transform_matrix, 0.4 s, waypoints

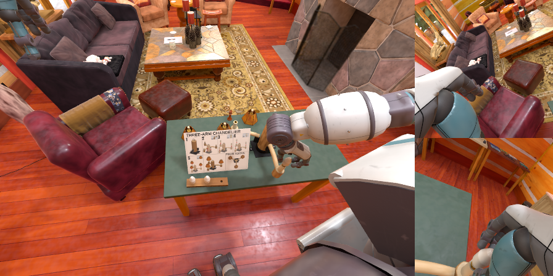R 300 -503 857, 3 -1 -100, -61 -79 -1, 35, tips 21 30 153, 33 86 155, 9 86 154. L 688 166 1336, 0 0 -100, -100 0 0, 119, tips 22 14 152, 30 -130 154, 6 -130 154. Base. Camera 130 -31 1511, 54 -25 -81, -42 -91 0
right matrix: 0.792 -0.610 0.027 0.300 -0.610 -0.792 -0.007 -0.503 0.026 -0.011 -1.000 0.857; gripper: 0.035; thumb: 0.021 0.030 0.153; index: 0.033 0.086 0.155; middle: 0.009 0.086 0.154
left matrix: -0.001 -1.000 0.002 0.688 -1.000 0.001 -0.001 0.166 0.001 -0.002 -1.000 1.336; gripper: 0.119; thumb: 0.022 0.014 0.152; index: 0.030 -0.130 0.154; middle: 0.006 -0.130 0.154
base: 0.000 0.000 0.000

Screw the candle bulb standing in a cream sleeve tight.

right matrix: 0.990 0.136 0.036 0.299 0.137 -0.990 -0.015 -0.504 0.033 0.020 -0.999 0.858; gripper: 0.026; thumb: 0.021 0.035 0.153; index: 0.033 0.081 0.155; middle: 0.009 0.081 0.154
left matrix: -0.001 -1.000 0.003 0.687 -1.000 0.001 -0.001 0.166 0.001 -0.003 -1.000 1.336
